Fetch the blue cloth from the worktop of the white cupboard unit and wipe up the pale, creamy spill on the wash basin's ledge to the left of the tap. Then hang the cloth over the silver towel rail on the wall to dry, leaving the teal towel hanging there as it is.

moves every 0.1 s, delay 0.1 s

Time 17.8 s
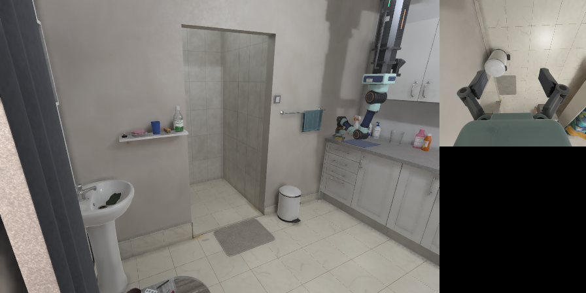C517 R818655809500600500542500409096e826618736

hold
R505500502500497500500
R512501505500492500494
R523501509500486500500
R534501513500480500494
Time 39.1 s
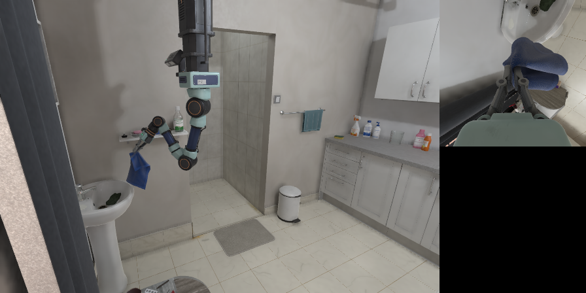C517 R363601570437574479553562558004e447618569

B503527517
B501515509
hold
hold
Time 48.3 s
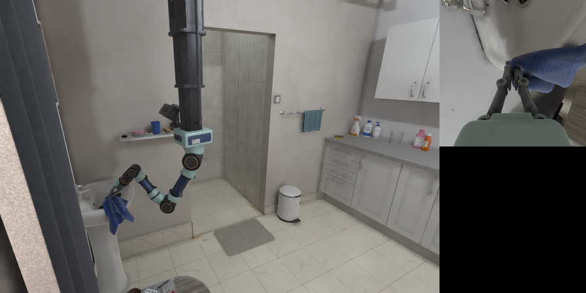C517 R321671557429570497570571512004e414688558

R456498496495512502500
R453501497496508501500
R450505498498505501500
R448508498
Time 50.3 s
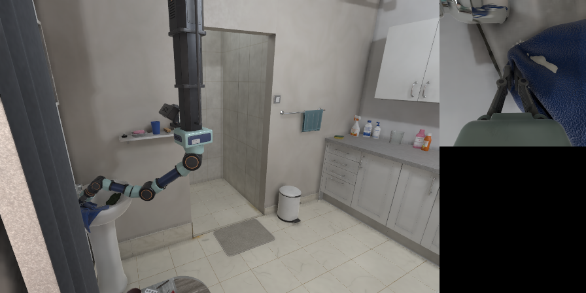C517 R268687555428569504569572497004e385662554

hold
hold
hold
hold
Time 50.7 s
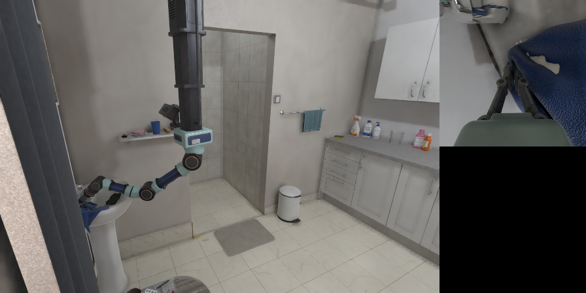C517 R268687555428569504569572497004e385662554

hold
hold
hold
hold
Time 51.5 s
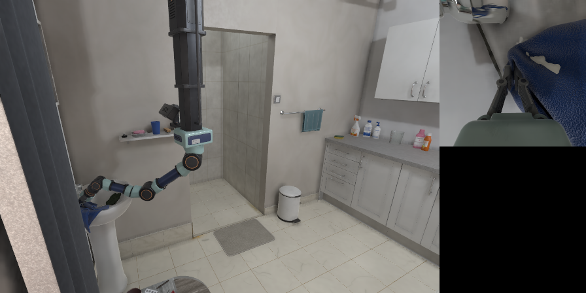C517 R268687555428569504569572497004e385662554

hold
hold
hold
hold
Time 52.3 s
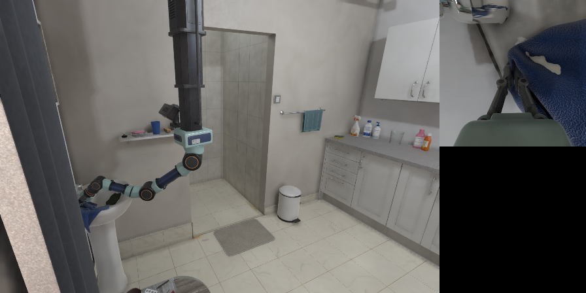C517 R268687555428569504569572497004e385662554

R500481500
R500466501
R500456501
R502449502
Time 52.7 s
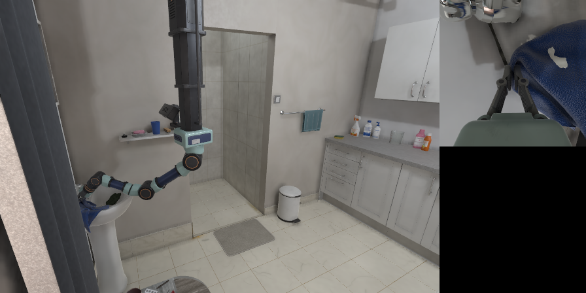C517 R269677555428569504569572497004e384661554

R503445503
R505445504
R505445505
R505446504
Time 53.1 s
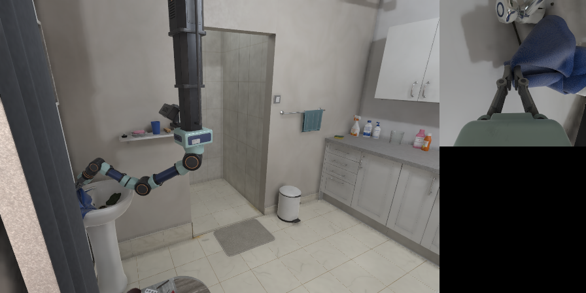C517 R270655556428569504569572497004e379654555

R505445504
R505448504
R505453504
R504464503
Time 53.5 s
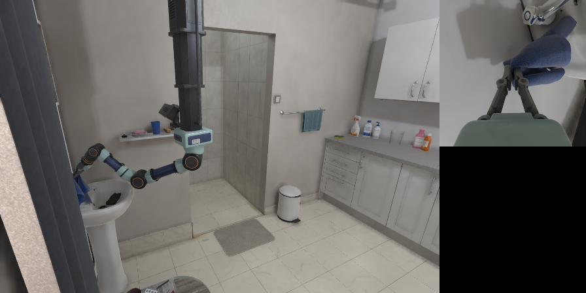C517 R273632558428569504569572497004e374642556

R502476502
R501488501
hold
hold
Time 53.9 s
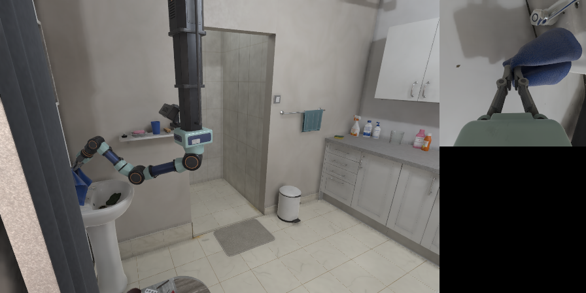C517 R274624559428569504569572497004e372635556

R499500500499501500500
hold
R500500500
hold
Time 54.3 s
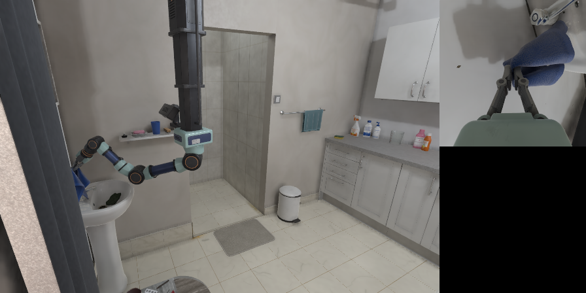C517 R273624559428569504569572496004e372635556

hold
hold
hold
hold
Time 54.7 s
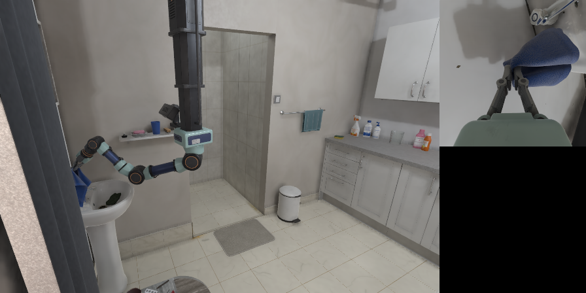C517 R274624559428569504569572496004e372635556

hold
hold
hold
R500509500
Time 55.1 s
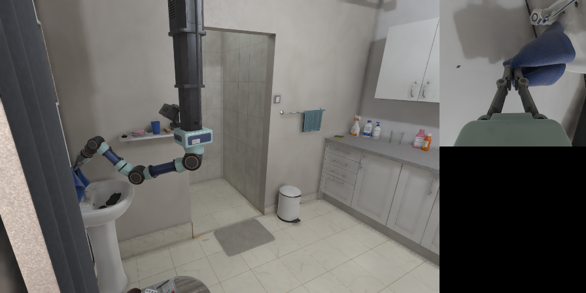C517 R274624559428569504569572496004e372635556

R500519500
R500531500
R500539500
R500543500
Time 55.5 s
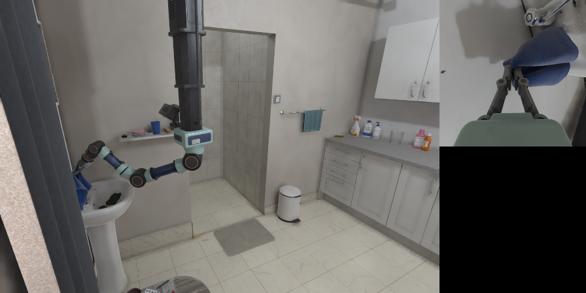C517 R273633559428569504569572496004e373640556

R500542500
R499543500
R498542499
R496538498
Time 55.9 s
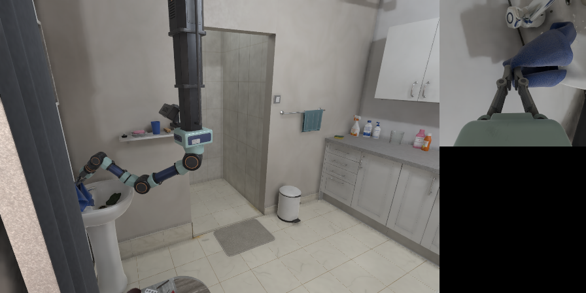C517 R273651559428569504569572496004e378651556

R494534498
R493530498
R492529497
R491530496
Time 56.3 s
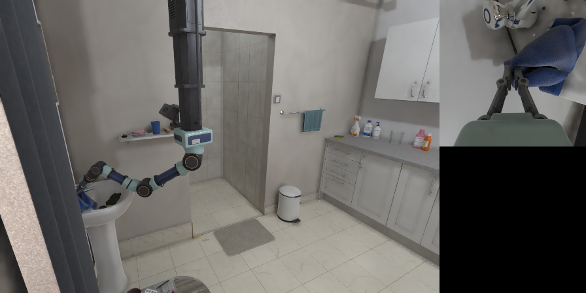C517 R270665558428569504569572496004e381657556

R491530496
R492526496
R493522497
R496517498
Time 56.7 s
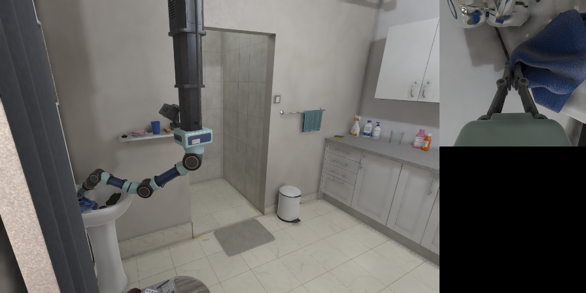C517 R267677556428569504569572496004e382658555

R498514499500500500500
R499513499
R499511500
R500507500
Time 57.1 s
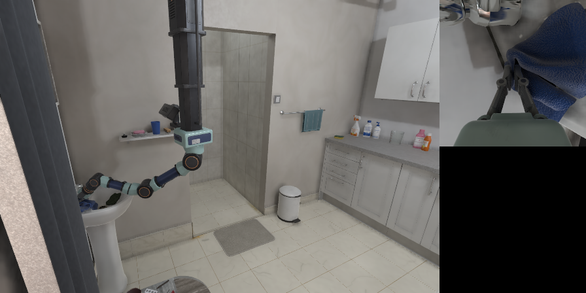C517 R266683556428569504569572496004e382658555

hold
hold
hold
hold
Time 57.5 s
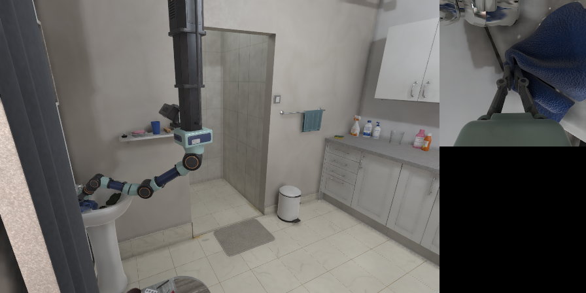C517 R266684556428569504569572496004e383659555

hold
hold
R499502501
R496502506
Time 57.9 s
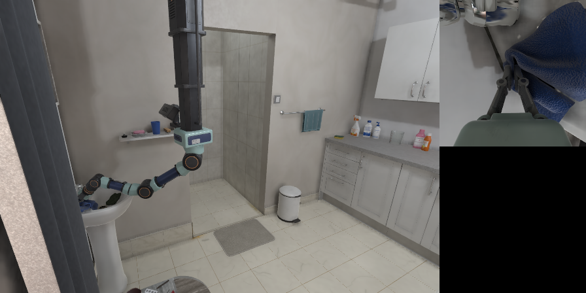C517 R266684556428569504569572496004e383659555

R492502512
R489502517
R490502519
R495501518500500500500
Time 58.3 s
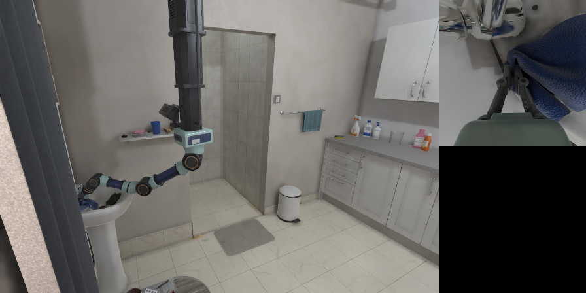C517 R262685561428569504569572496004e380655557

R500501517
R507501515
R513502514
R518502511
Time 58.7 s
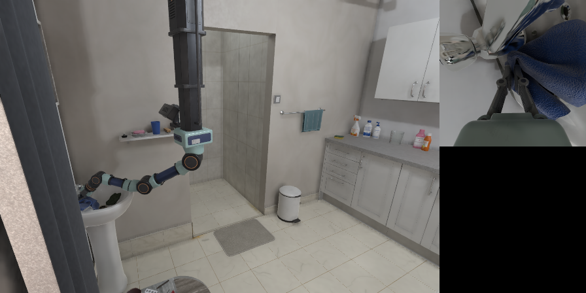C517 R263685568428569504569572496004e380655560

R519501509
R517501505
R515502499
R513501491
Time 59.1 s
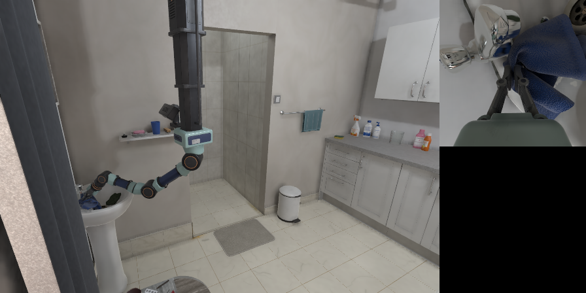C517 R271685571428569504569572496004e386663562

R512501485
R511501482
R510500481
R510501480
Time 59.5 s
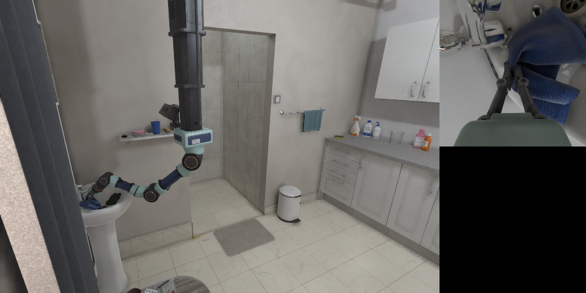C517 R276685564428569504569572496004e390668559

R509500481
R509501480
R508501481
R507501482
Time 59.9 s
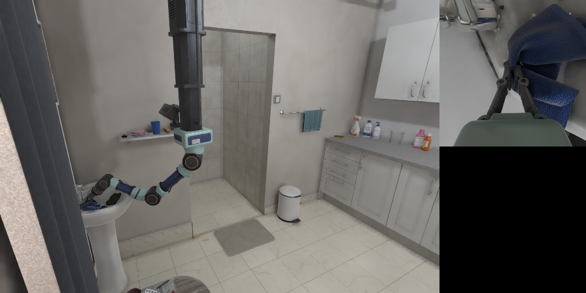C517 R280685556428569504569572496004e393671555

R504501483
R497501486
R489501488
R483501492
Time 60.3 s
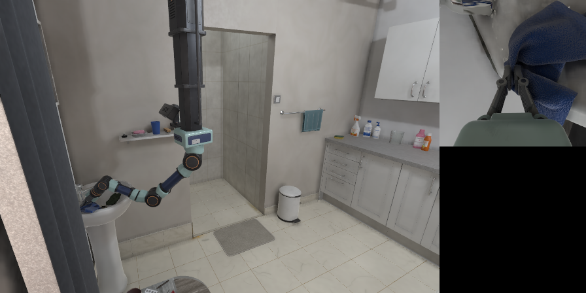C517 R280685550428569504569572496004e394672552

R480500495
R479500498
R479501500
R480501503
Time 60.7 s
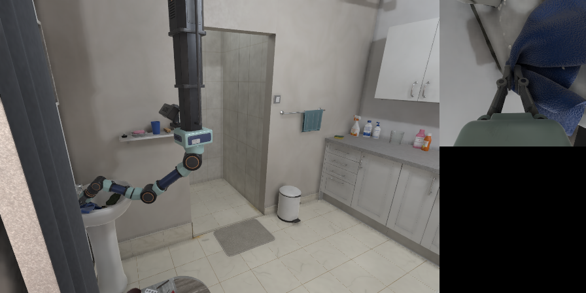C517 R272685548428570504569572496004e388665551

R480501506
R482502509
R484503512
R487504516
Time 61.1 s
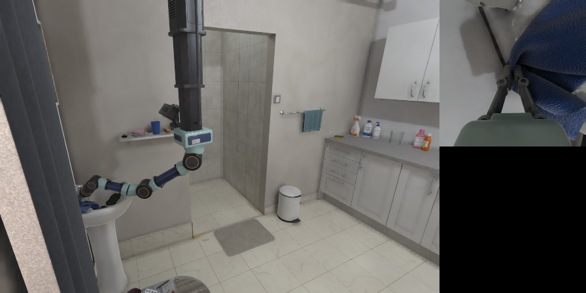C517 R264684551428569504569572496004e382657552

R489504518
R492505521
R494505522
R498505520
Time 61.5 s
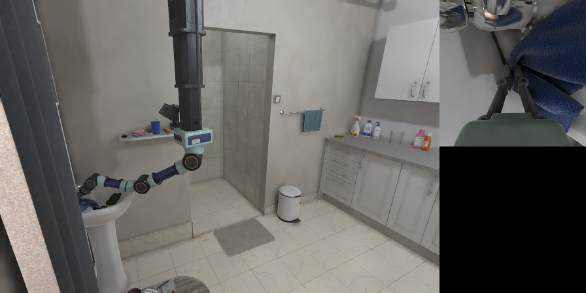C517 R260684559428569504569572496004e378651556

R503505518
R509504513
R515503507
R518502501
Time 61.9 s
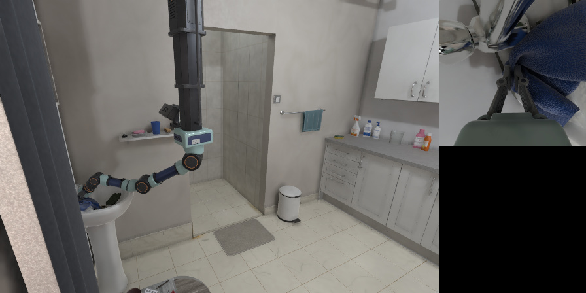C517 R262685564428569504569572496004e379652559

R518502496
R516501491
R515501488
R513500486
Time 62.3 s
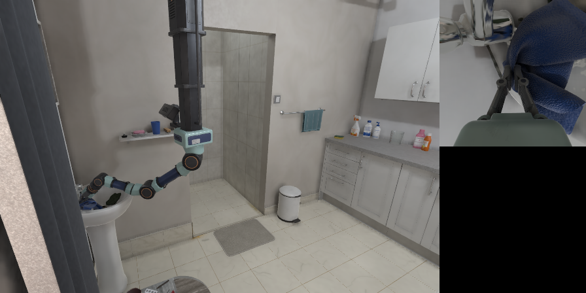C517 R269686562428569504569572496004e385662558

R511500487
R506500493
hold
hold
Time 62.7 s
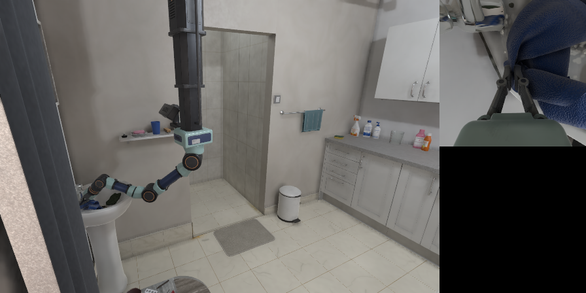C517 R273686558428569504569572496004e388666556

hold
hold
hold
hold
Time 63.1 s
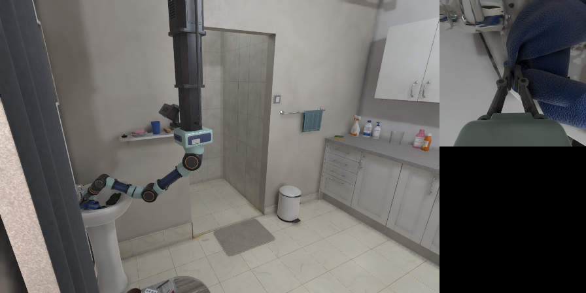C517 R273686558428569504569572496004e388666556

hold
hold
hold
hold
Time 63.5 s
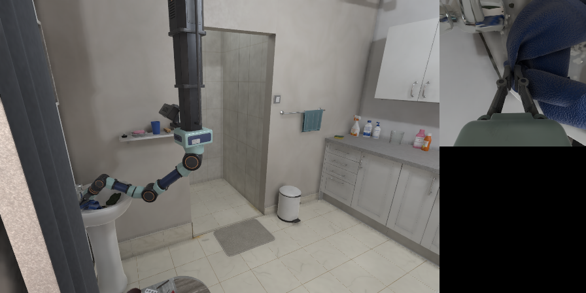C517 R273686558428569504569572496004e388666556

hold
hold
hold
hold
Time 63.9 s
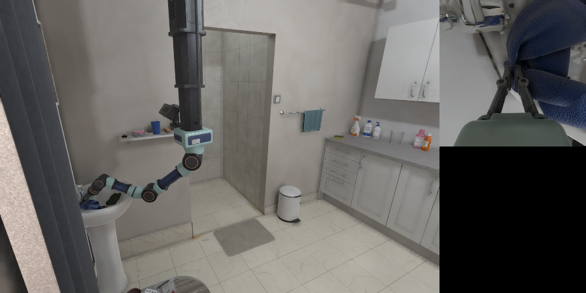C517 R273686558428569504569572496004e388666556

hold
hold
hold
hold
